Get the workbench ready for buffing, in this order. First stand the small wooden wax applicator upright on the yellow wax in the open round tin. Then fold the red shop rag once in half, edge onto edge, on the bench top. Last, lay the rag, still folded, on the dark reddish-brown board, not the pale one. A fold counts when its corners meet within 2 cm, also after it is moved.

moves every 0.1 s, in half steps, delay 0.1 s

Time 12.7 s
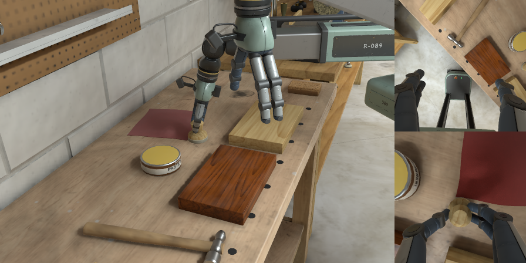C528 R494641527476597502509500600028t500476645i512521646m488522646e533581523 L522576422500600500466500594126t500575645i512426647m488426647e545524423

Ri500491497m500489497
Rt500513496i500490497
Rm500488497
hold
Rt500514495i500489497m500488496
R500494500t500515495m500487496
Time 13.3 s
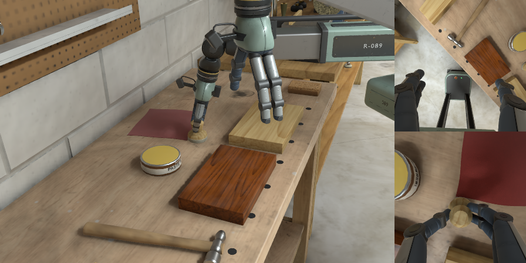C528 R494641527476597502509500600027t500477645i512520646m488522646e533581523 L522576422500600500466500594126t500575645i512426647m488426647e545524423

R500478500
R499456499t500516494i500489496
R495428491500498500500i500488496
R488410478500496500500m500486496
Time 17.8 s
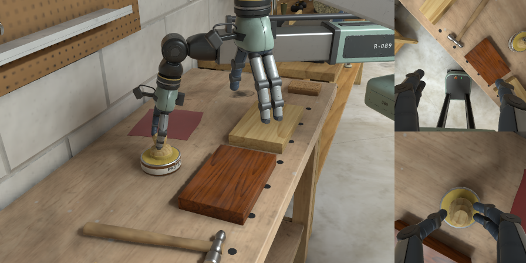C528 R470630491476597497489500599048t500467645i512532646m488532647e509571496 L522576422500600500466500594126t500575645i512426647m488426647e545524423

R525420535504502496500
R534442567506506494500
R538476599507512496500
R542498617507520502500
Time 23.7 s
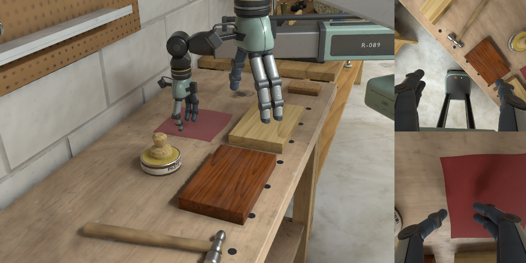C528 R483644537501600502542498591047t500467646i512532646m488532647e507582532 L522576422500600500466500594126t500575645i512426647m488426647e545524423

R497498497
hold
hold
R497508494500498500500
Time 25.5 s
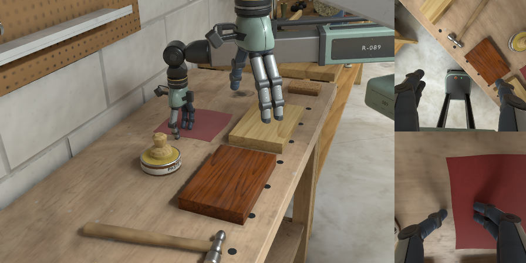C528 R482650535501600501541498591047t500467646i512532646m488532646e506587531 L522575422500600500466500594126t500575645i512426647m488426647e545524423

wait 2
Rt500505500i500495500m500495500
R501504499
hold
Rt500505500i500496500m500495500
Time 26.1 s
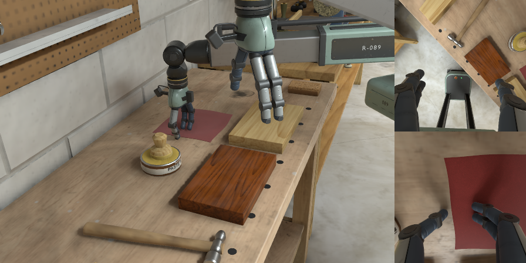C528 R482650535501600501541499591042t500469646i512528646m488529646e506587531 L522576422500600500466500594126t500575645i512426647m488426647e545524423

R500502500t500505500i500496500m500495500
Rt500505500i500496500
Rt500505500i500496500m500495500
Rt500505500i500496500m500495500
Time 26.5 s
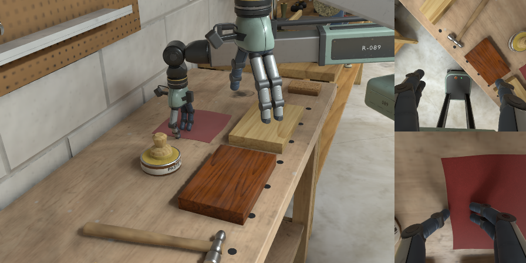C528 R482650535501600501541499591034t500473646i512524646m488524646e506587531 L522576422500600500466500594126t500575645i512426647m488426647e545524423

Rt500506500i500496500
Ri500496500m500495500
Rt500506499i500496500m500495500
R501504501t500506499i500496500
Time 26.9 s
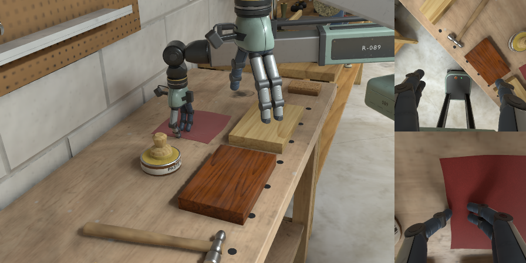C528 R482650535501600501542499591025t500477646i512519646m488520646e506587531 L522575422500600500466500594126t500575645i512426647m488426647e545524423

Rt500506500i500496500m500495500
Ri500496500
Rt500505500i500496500m500495500
Rt500506500i500496500m500495500
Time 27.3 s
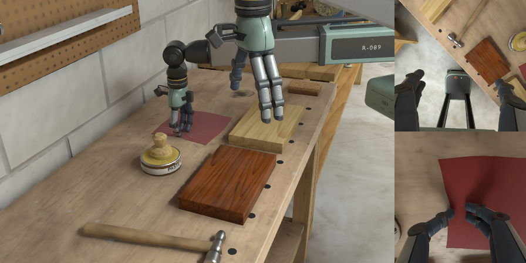C528 R482650535501600501541498591017t500482646i512515646m488516647e506587531 L522575422500600500466500594126t500575645i512426647m488426647e545524423

Ri500496501m500495500
R501502501t500506500i500496501m500494500
Rt500507499i500495500m500494499
R501504501t500508499i500494500m500494500
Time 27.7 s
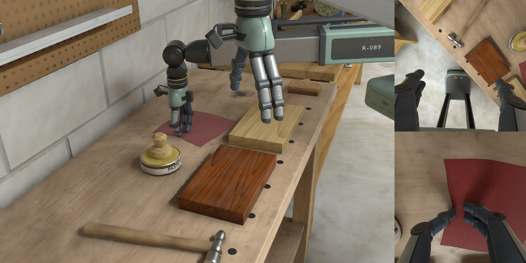C528 R481649535501600501541498591009t500485647i512512647m488511647e506587531 L522576422500600500466500594126t500575645i512426647m488426647e545524423

Rt500508499i500493499m500494500
R503504500t500507499i500494500
Rt500507499i500493499m500494499
Rt500507499i500494499m500494499
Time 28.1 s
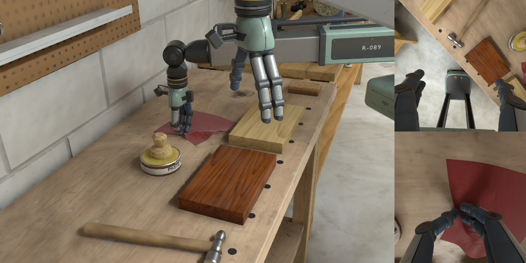C528 R482649535501600502542498591000t500490647i512507647m488507647e506587531 L522575422500600500466500594126t500575645i512426647m488426647e545524423

Rt500502499i500498499m500494499
R501504499t500506497i500495498m500497499
Rt500511495i500491496m500495497
Rt500515493i500488495m500493496
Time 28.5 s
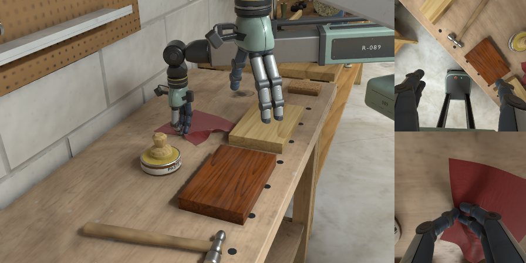C528 R482649535501600502542498591000t500490646i512507647m488502646e506587531 L522575422500600500466500594126t500575645i512426647m488426647e545524423

hold
R500500500
hold
Rt500508496
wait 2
R500488500
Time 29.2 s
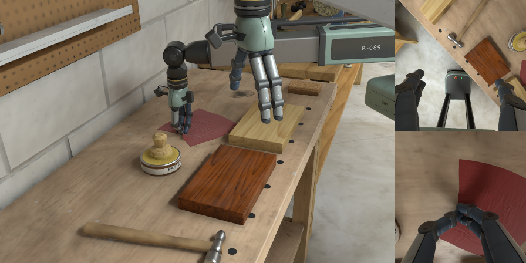C528 R482650535501600502542498591000t500497644i512501645m488501645e506587531 L522575422500600500466500594126t500575645i512426647m488426647e545524423

R501476499
R501466499
R501466499
hold
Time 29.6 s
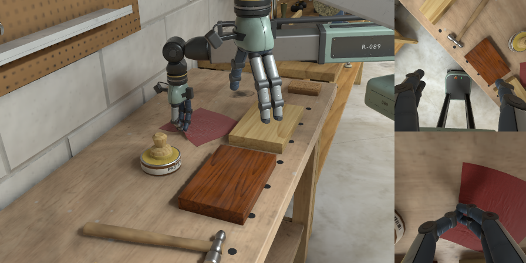C528 R482646535501600502542498591000t500497644i512501645m488501645e506584531 L522576422500600500466500594126t500575645i512426647m488426647e545524423

R500488500
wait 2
Rt500506497i500496498m500497498
hold
Rt500501499i500501500m500501500
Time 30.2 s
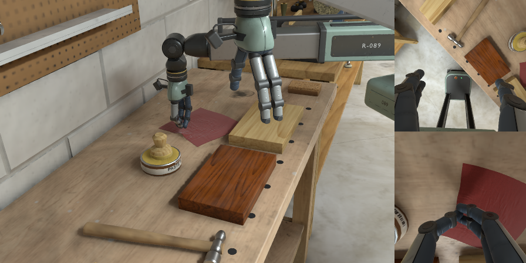C528 R482644535501600502542498591000t500497644i512502646m488502645e506583531 L522576422500600500466500594126t500575645i512426647m488426647e545524423

Rt500499500i500501501m500501501
Rm500501501
hold
R501498499500502500500t500497500i500503500m500504501
R501496501500510500500t500486502i500515502m500515502
R500496503500520500500t500476502i500527502m500527502
R498494507500532500500t500474501i500523501m500523501
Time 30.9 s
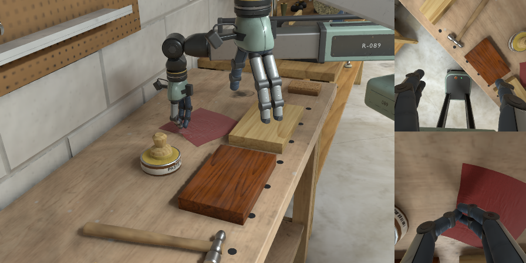C528 R482644535501600502544498590003t500489645i512509647m488509647e506582531 L522576422500600500466500594126t500575645i512426647m488426647e545524423

R498496507500538500500t500481499i500520499m500520499
R497494508500542500500t500490499m500511499
R498496507500538500500i500506499
R498496507500530500500t500499500m500502500
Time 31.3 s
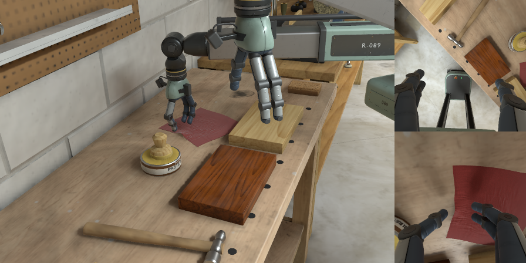C528 R481644537501600501563498577048t500467645i512531647m488531647e505582533 L522576422500600500466500594126t500575645i512426647m488426647e545524423

R500496503500520500500
Rt500501500
hold
hold
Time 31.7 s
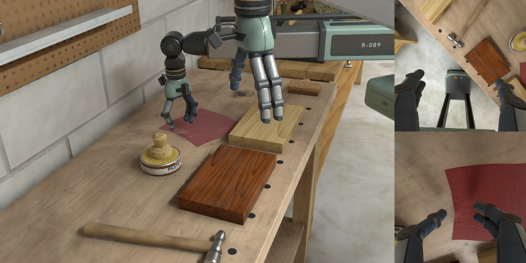C528 R481643537502600501572498569049t500466645i512532646m488532647e505582533 L522576422500600500466500594126t500575645i512426647m488426647e545524423

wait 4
R511508495501500499500
R519516491
R520526489503500497500
R513528493
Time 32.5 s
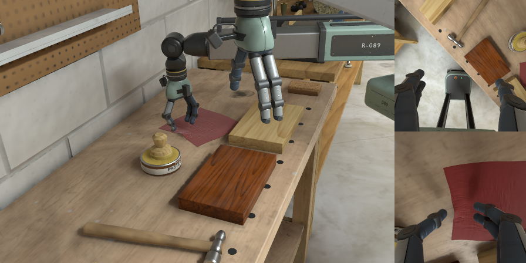C528 R483645537502600502572497569048t500467645i512532646m488532647e507584532 L522576422500600500466500594126t500575645i512426647m488426647e545524423

R506522497
hold
hold
hold
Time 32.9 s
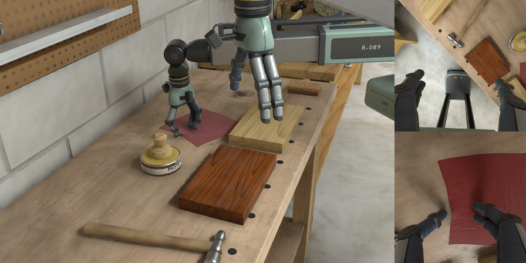C528 R484649536503600502572496569048t500467645i512532646m488532647e507587531 L522576422500600500466500594126t500575645i512426647m488426647e545524423

hold
R501500499
R501504499
R501506499
R501506499
hold
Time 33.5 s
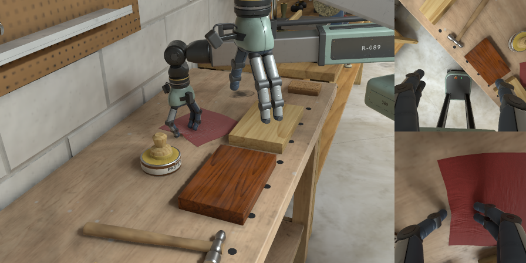C528 R484650536503600502572497569048t500467645i512532646m488532647e507587531 L522575422500600500466500594126t500575645i512426647m488426647e545524423

hold
Rt500511501i500488500m500488500
hold
Rt500511500i500488500m500488500
Rt500504499i500498500m500497499
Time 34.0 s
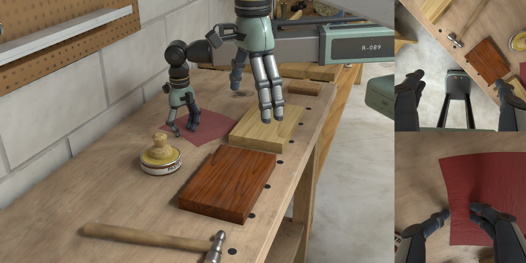C528 R484650536502600502572497569030t500474646i512522646m488522647e507587531 L522576422500600500466500594126t500575645i512426647m488426647e545524423

Rt500508498i500495499m500494499
Rt500513496i500492497m500491497
R501504501t500515496i500490497m500490497
hold
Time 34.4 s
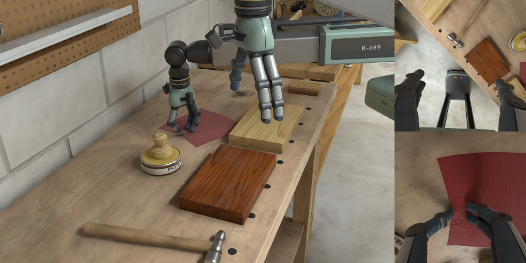C528 R484650536503600502572497569014t500485643i512515644m488515645e507588531 L522576422500600500466500594126t500575645i512426647m488426647e545524423

Rt500507498i500495499m500494499
Rt500502500i500498500m500497500
Rt500498501i500500501m500500501
Rt500489504i500509503m500509503
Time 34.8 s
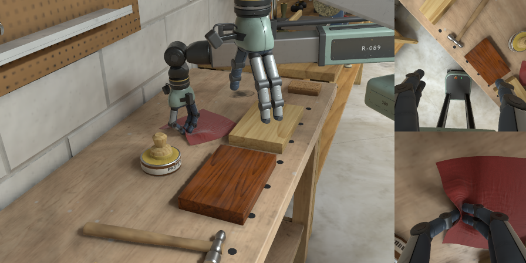C528 R484650536503600502572496569004t500490642i512511644m488511644e507588531 L522575422500600500466500594126t500575645i512426647m488426647e545524423

R500500500i500510504m500511504
R501498499i500511504m500512504
Rt500494502i500509502m500510502
Rt500495502i500508502
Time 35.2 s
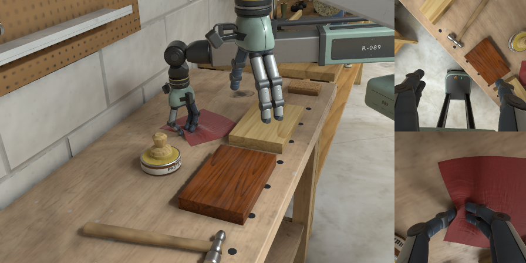C528 R484650536503600502572496569021t500481645i512519647m488519647e507587531 L522575422500600500466500594126t500575645i512426647m488426647e545524423

Rm500506501
Ri500504501
Rm500501501
R500504500i500502500
Rt500498501i500501500
Rt500504501i500495500m500494500
Rt500505500i500494500m500493499
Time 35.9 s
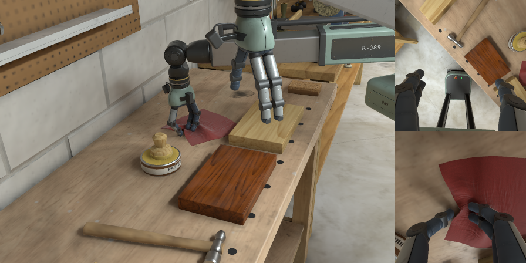C528 R484650536503600502572496569026t500480646i512523647m488523648e507587531 L522575422500600500466500594126t500575645i512426647m488426647e545524423

R500504500t500506500i500494500m500492499
R501504501t500507499i500494499m500493499
Ri500494500m500494500
Rt500505500i500494500m500495500
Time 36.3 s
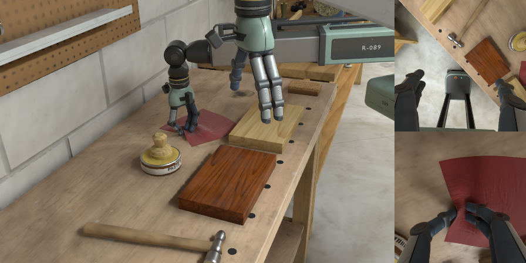C528 R484650536503600502572497570012t500486646i512516647m488515647e507587531 L522576422500600500466500594126t500575645i512426647m488426647e545524423

Rt500505500i500495500m500495500
Rt500505500i500494500m500494500
Rt500505500i500495500m500494500
Rt500505500i500495500m500494500
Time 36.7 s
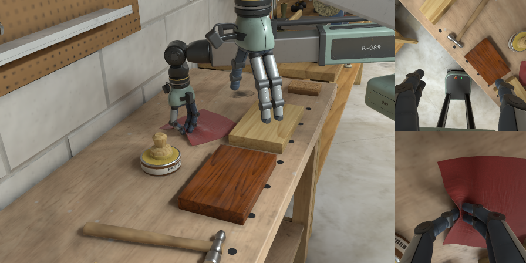C528 R484650536503600503572496569001t500492645i512510647m488510647e507587531 L522575422500600500466500594126t500575645i512426647m488426647e545524423

Rt500505500i500495500m500494500
Rt500506499i500494499m500494499
R501506499t500502499i500493499m500498499
R501506499t500503499i500497499m500497499
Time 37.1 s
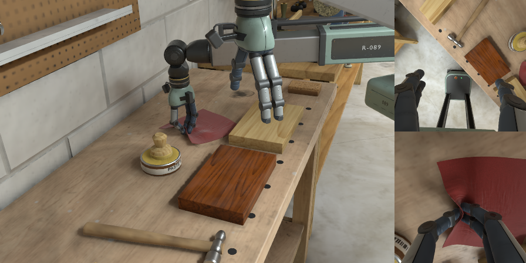C528 R484649536503600502572496569000t500493647i512508648m488507648e507587531 L522575422500600500466500594126t500575645i512426647m488426647e545524423

R501504499t500508496i500494497m500493497
Rt500513494i500491496m500490496
Rt500517492i500488494m500487494
Rt500516492
